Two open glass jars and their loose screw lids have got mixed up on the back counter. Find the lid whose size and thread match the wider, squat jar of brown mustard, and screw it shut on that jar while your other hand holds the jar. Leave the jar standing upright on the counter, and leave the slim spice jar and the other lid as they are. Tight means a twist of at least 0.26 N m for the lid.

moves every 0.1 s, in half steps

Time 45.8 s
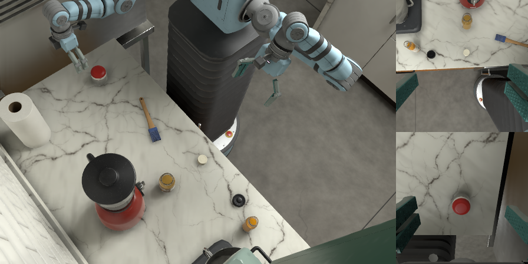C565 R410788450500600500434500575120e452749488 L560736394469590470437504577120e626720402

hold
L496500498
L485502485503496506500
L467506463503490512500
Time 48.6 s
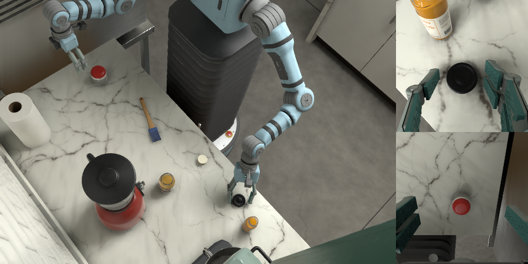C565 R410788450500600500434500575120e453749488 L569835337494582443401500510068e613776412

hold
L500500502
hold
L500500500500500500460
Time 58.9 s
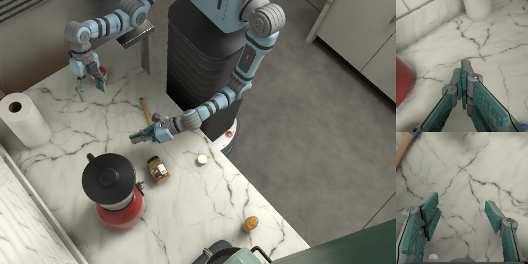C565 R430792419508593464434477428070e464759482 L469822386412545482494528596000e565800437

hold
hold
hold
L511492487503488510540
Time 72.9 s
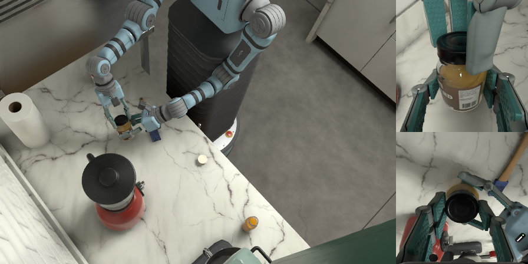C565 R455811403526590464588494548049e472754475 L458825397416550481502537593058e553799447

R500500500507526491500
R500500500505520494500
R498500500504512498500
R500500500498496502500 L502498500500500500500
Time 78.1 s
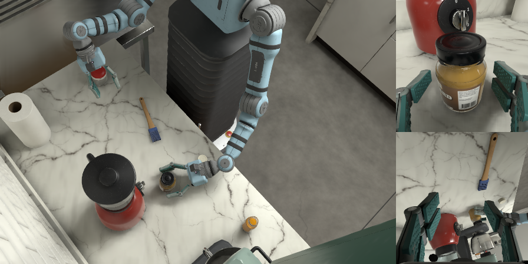C565 R442797426538582458591476534068e462768490 L500834349408531475474500597090e576789412

hold
L506496501500500498500
L525480506501500494500
L543458510503500488500
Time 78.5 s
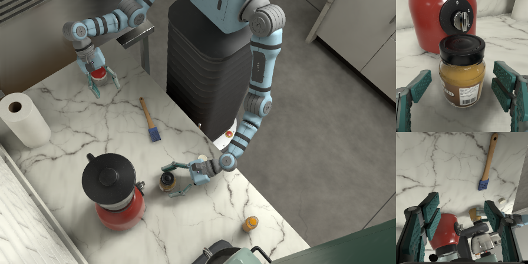C565 R442798426538582458591475534068e462768490 L503831350409534476474500597090e580789413

L554436515506502479500
L554420517508502473500
L550418516509502467500
L541424512509504467500
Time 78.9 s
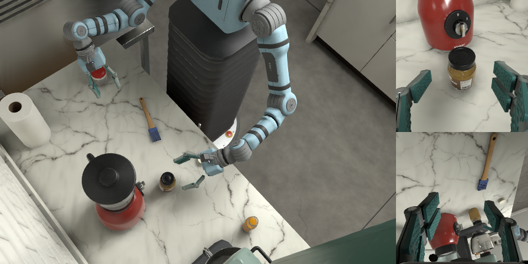C565 R443797426538582458591475534068e462768490 L515815353419554478474501597090e600783411

L535432509509504469500
L527444506508502473500
L520456504506502479500
L514470503505502486500
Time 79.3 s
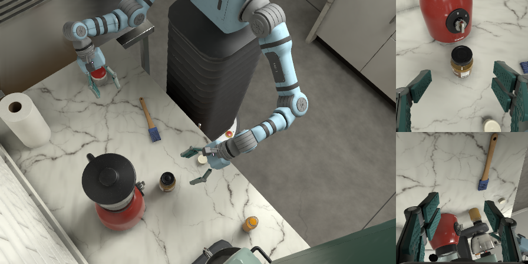C565 R442798426538582458591475534068e462768490 L520804354430569482475500597090e606773404

L508484503503502492500
L502494502
L500498500
hold
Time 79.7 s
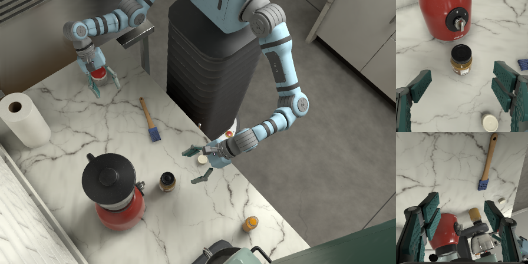C565 R442797426538582458591476534068e462768490 L521803354432571483476500597090e605771403

hold
hold
hold
hold
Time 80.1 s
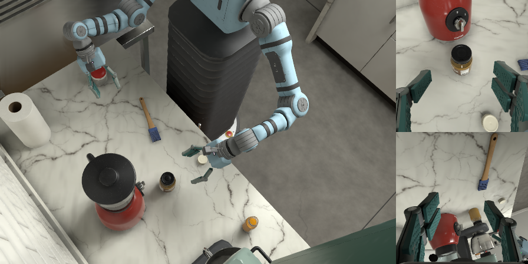C565 R442797426538582458591476534068e462768490 L521803354431571483476500597090e605771403

hold
hold
hold
hold
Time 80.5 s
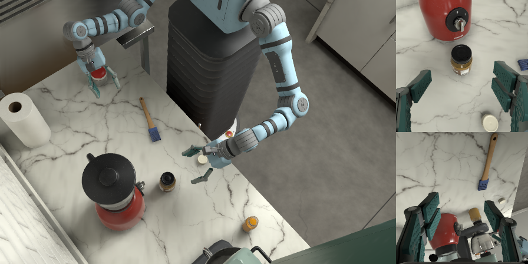C565 R442797426538582458591476534068e462768490 L521803354431571483476500597090e605771403

hold
hold
hold
hold
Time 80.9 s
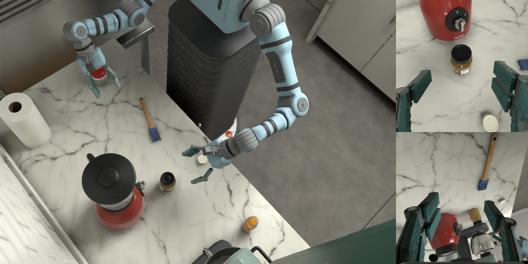C565 R442797426538582458591476534068e462768490 L521803354431571483476500597090e605771403

done
